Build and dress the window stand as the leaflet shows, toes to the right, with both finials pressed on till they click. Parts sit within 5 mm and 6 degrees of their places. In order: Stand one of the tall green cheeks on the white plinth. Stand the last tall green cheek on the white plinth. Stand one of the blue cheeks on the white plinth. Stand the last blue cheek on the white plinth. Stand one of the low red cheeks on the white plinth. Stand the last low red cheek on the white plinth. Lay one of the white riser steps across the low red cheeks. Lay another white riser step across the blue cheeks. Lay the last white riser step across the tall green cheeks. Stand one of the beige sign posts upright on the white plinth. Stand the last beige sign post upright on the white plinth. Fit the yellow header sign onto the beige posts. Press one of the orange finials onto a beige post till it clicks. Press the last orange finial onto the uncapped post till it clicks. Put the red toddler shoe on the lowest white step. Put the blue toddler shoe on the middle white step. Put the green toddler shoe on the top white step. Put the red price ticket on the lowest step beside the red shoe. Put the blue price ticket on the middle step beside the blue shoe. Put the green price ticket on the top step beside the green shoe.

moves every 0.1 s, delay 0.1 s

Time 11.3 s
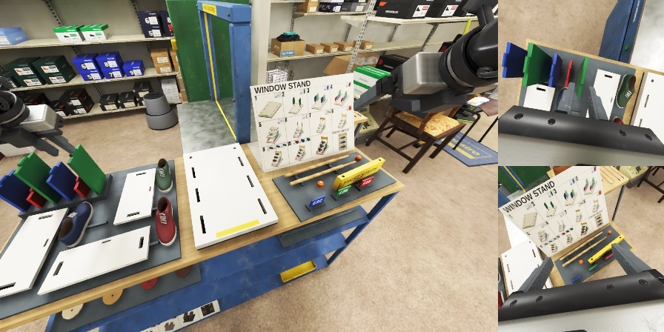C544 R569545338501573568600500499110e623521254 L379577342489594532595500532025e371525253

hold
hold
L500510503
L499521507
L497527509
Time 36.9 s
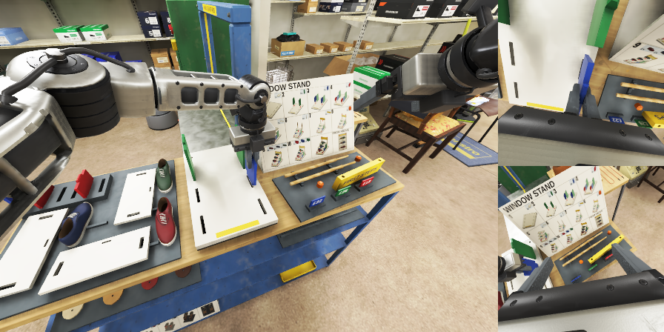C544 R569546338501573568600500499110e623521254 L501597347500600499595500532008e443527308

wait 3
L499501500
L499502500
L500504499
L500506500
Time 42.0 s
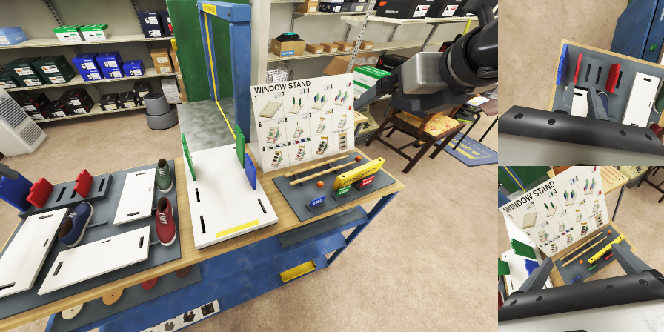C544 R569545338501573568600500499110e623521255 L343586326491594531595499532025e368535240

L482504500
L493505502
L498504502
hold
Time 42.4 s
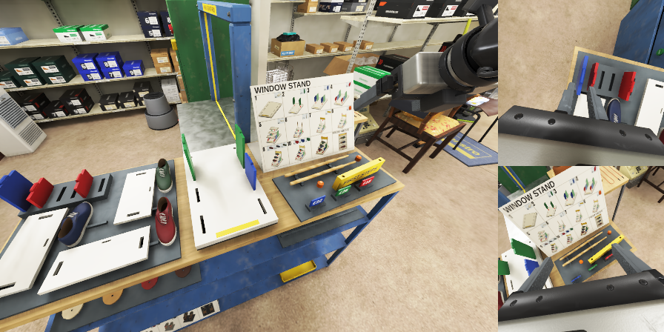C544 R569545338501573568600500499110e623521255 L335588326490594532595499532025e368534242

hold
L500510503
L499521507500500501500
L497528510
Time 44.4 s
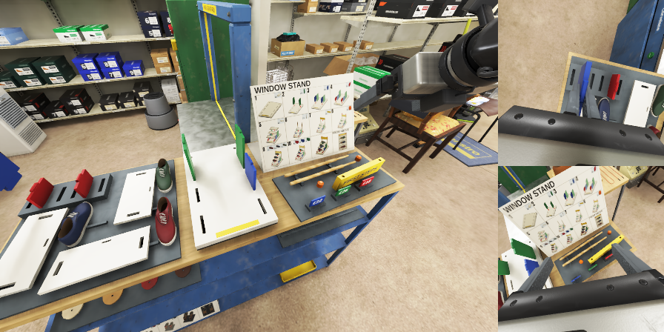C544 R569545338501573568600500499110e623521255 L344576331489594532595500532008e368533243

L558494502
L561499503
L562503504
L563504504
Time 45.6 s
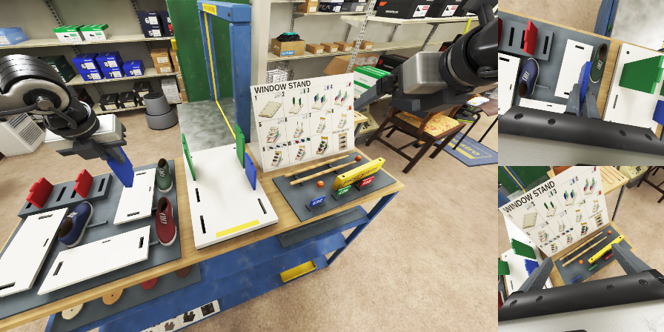C544 R569545338501573568600500499110e623520255 L424580334489594532595500532008e379522271

L560515503e532493544
L557517503e536496542
L549517502e534499535
L539516501
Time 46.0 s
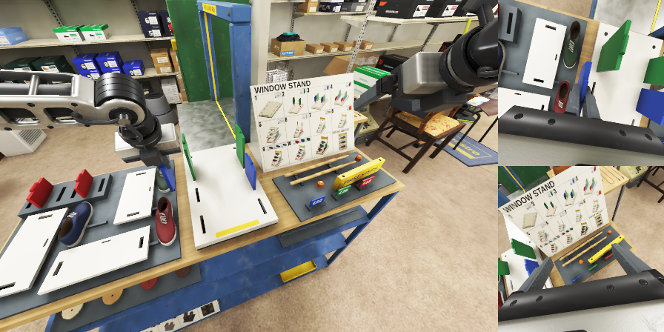C544 R569545338501573568600500499110e623520255 L450587335489594532595501532008e394520289

L523516501
L510517501
L503514501
L501509500
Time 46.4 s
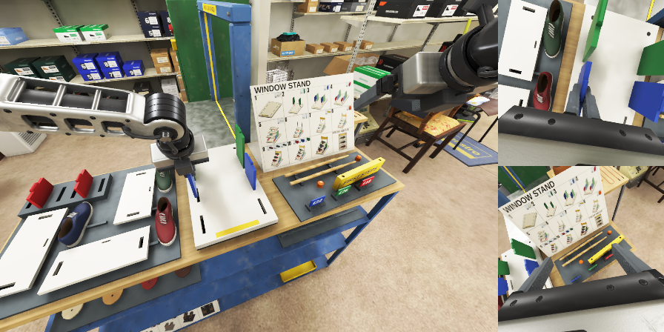C544 R569545338501573568600500499110e623520255 L459594335489594532595500532008e400523294

L500505500
L499503500
hold
hold
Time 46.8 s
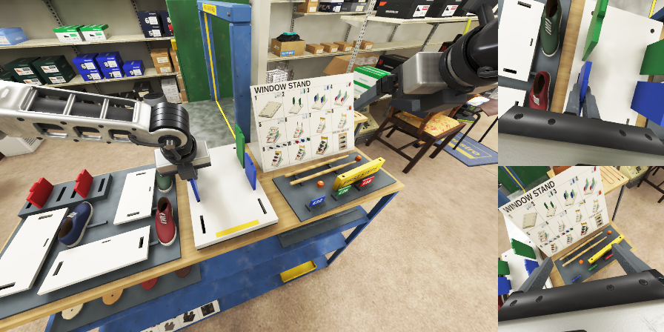C544 R569545338501573568600500499110e623521254 L459596335489594532595500532008e400524294

hold
L500500499
L500501499
hold
L499501500
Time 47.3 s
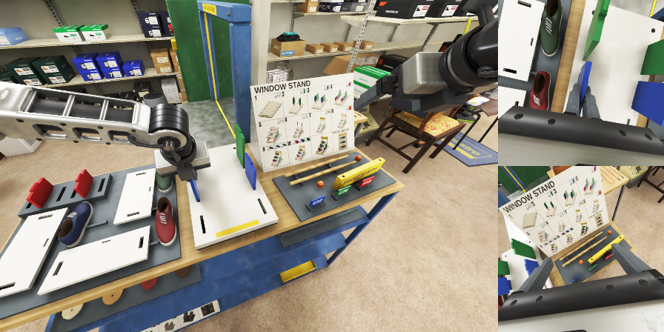C544 R569545338501573568600500499110e623521255 L459597335489594532595500532008e400524294

L499502499
L500504499
L500506500
L500506501
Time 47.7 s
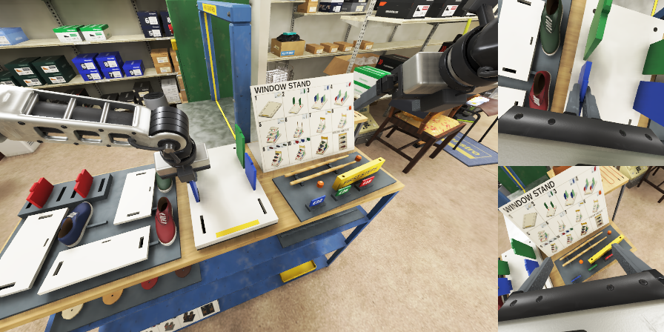C544 R569545338501573568600500499110e623521255 L458598335489594532595500532008e400525294

L500505500
L500506499
L500506499
L500506500
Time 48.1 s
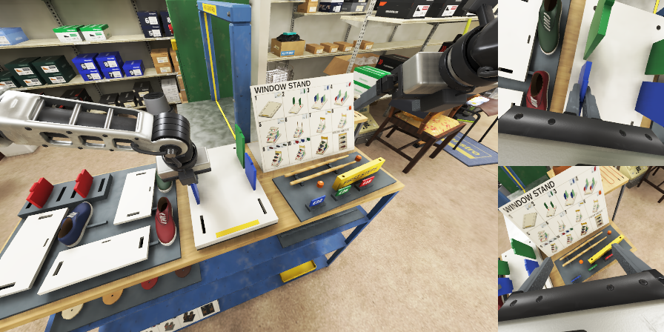C544 R569545338501573568600500499110e623521254 L459601335489594532595500532008e400526294

L500505500
L499504500
hold
hold
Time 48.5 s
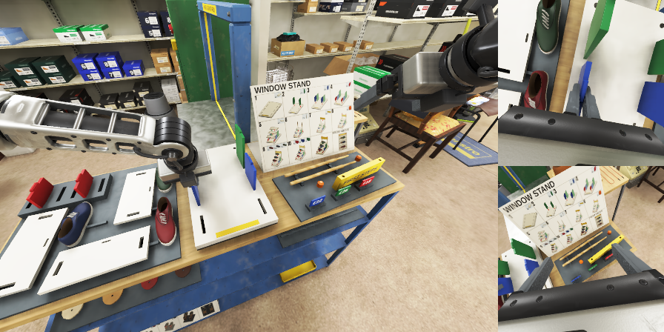C544 R569545338501573568600500499110e623521255 L458602335489594532595500532008e400527295

L500502500500500500513
hold
L500501500
hold
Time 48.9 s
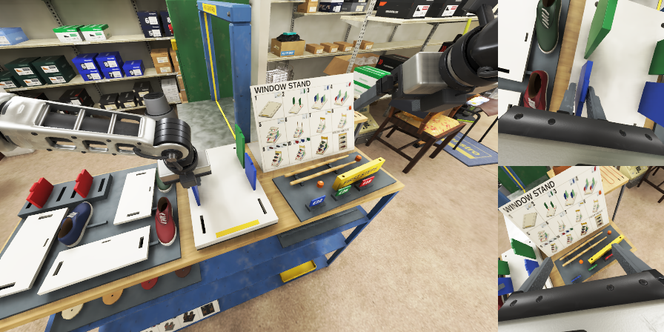C544 R569545338501573568600500499110e623520254 L458603335489594532595500532021e400527295

L500496499
L501490497
L502483494e500488498
L503477492
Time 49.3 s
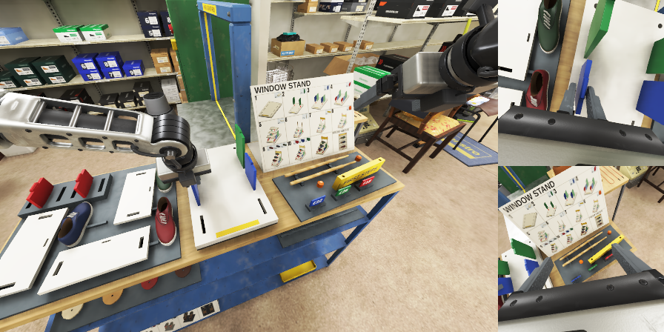C544 R569545338501573568600500499110e623521254 L459599334489594532595500532021e400525294

L501477492
L494484495
L483491499500500500504
L466497502
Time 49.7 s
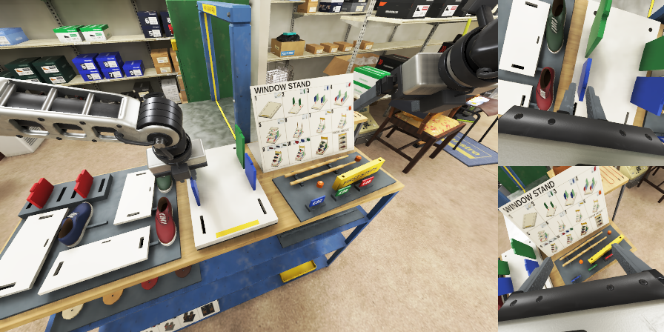C544 R569546338501573568600500499110e623521254 L456591332489594532595500532025e396521290

L452500503
L443502504e467506463
L440503505e469506460
L440503505500500501500
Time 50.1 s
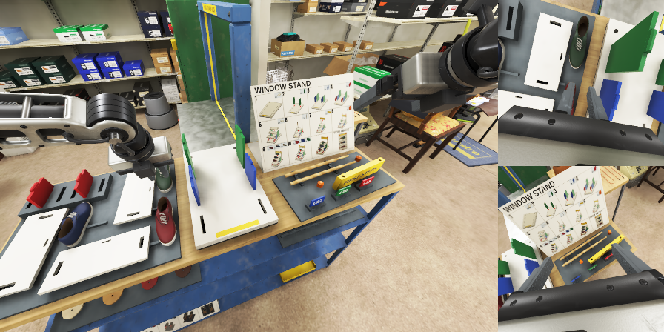C544 R569545338501573568600500499110e623521254 L432592333490594532595499532025e381524275

L440503504
L439504504
L438506503
L438506503
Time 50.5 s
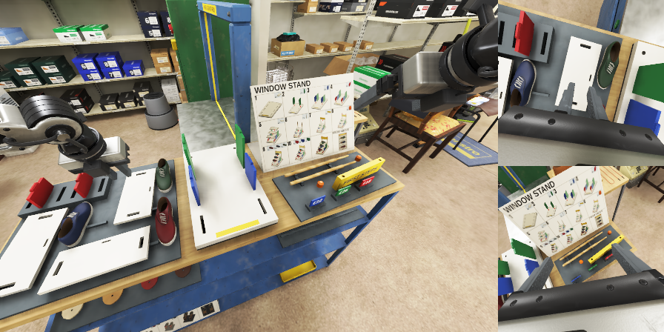C544 R569545338501573568600500499110e623521254 L405594335489594532595500532025e372530258

L439505504
L440505504
L445506503
L457507503
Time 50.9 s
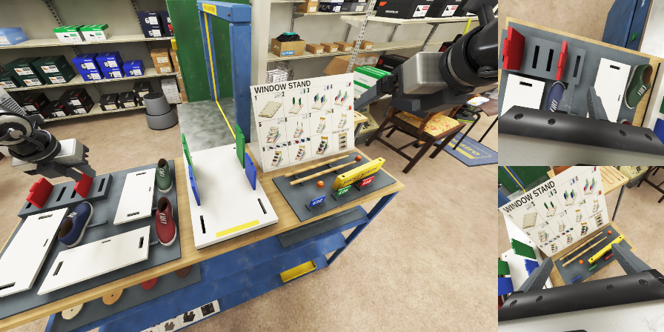C544 R569545338501573568600500499110e623521254 L379596337489594532595500532025e370533250

L472506503
L486507503
L495506502500500501500
L500503501
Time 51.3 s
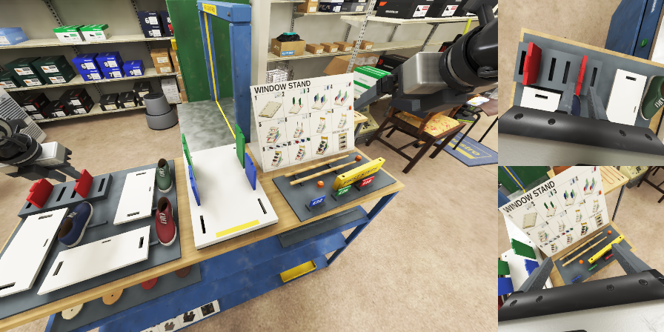C544 R569545338501573568600500499110e623521255 L371599338489594532595500532025e370533250

hold
hold
L499510504e502497506
L497521508e504498513
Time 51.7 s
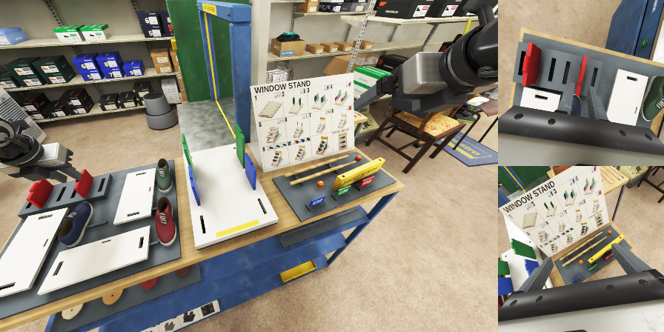C544 R569546338501573568600500499110e623521255 L371601339488594532595501532025e370533252

L496528510e505499517
L496528510
L497521507
L498512503500500500476
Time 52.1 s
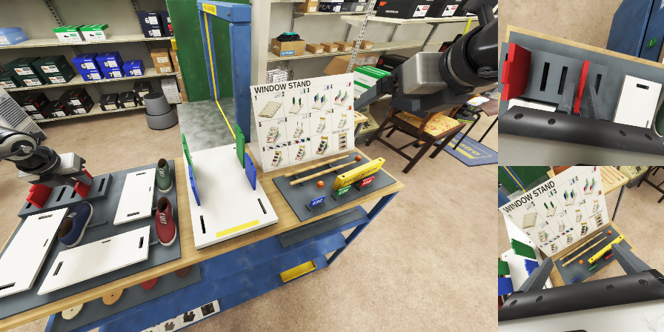C544 R569545338501573568600500499110e623521254 L369612343489594532595501532025e372533259

L499505502
hold
hold
hold
L500494500
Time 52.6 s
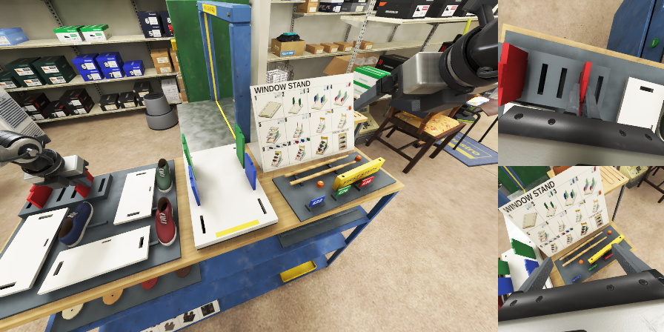C544 R569545338501573568600500499110e623521255 L369613344488594532595501532008e372534260

L500484500
L502472499
L507464498
L517460496
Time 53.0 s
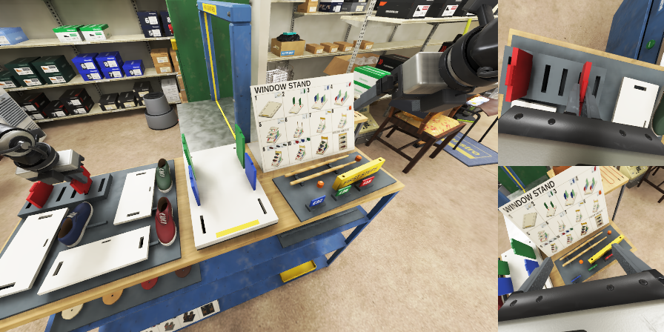C544 R569545338501573568600500499110e623521255 L370604343489594532595501532008e371532256

L529459493
L542463490
L552468488
L557474487
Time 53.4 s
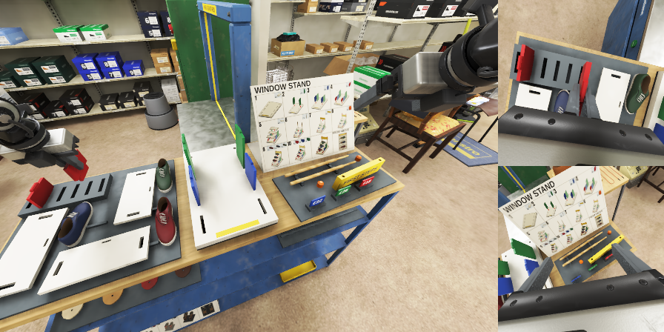C544 R569545338501573568600500499110e623521255 L385588340488594532595501532008e370530253

L560479486500500499500e505488512
L562484485
L563487485
L564490485
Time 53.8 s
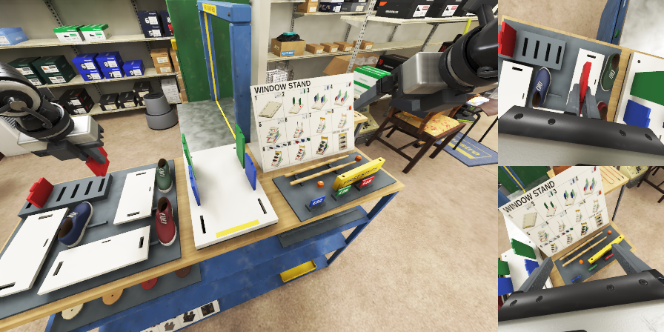C544 R569545338501573568600500499110e623520255 L411579333488594533595500532008e373525260

L564492485e519480534
L564495486e525478538
L564498487e532480542
L564502488e538483544
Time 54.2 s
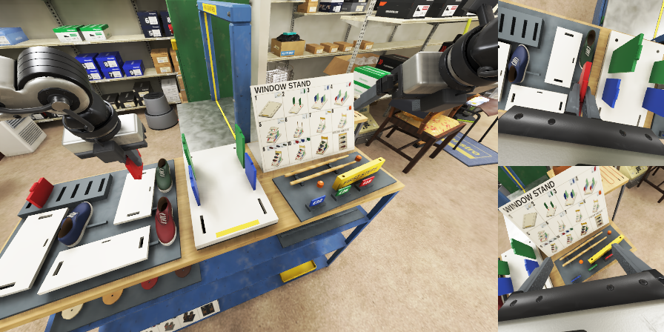C544 R569545338501573568600500499110e623520255 L439575326488594533595501532008e384516277

L564506490e545486544
L563513493e552493543
L562517497e556498539
L561522501e558505535
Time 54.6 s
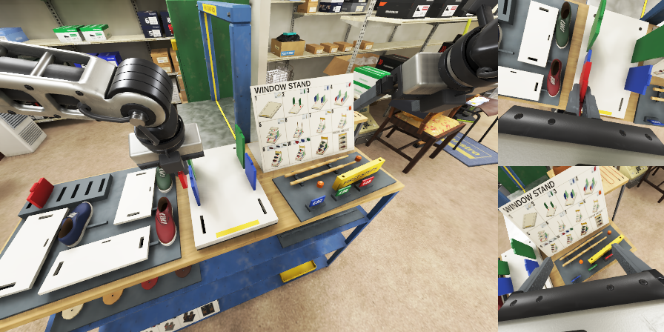C544 R569545338501573568600500499110e623521255 L467579322488594532595501532008e407512295

L559527503e559512530
L557531505e558518524
L555532506e558520517
L550530506
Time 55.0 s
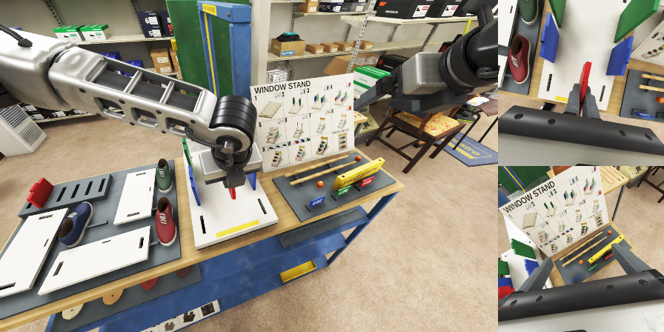C544 R569546338501573568600500499110e623521255 L493592323488594532595501532008e434519306

L542527505
L526524504
L512521503
L503516502
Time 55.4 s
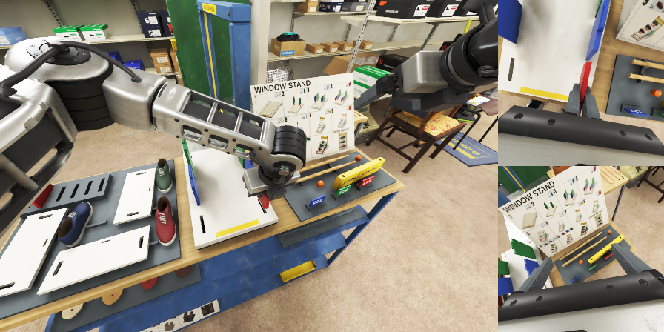C544 R569545338501573568600500499110e623520255 L508603325488594532595501532008e447526307

L500511501
L500506501
L500503501
hold
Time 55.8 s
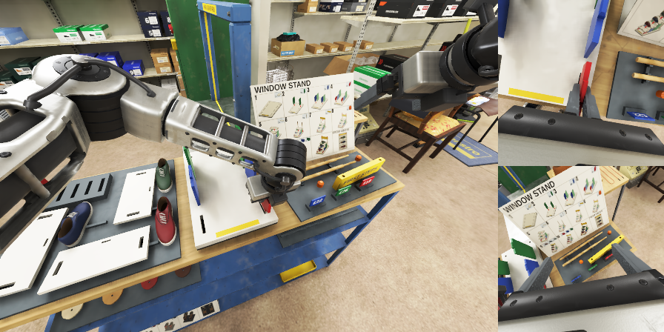C544 R569545338501573568600500499110e623520255 L509607325489594532595500532008e448529308

hold
hold
L499500500
hold
L499501499
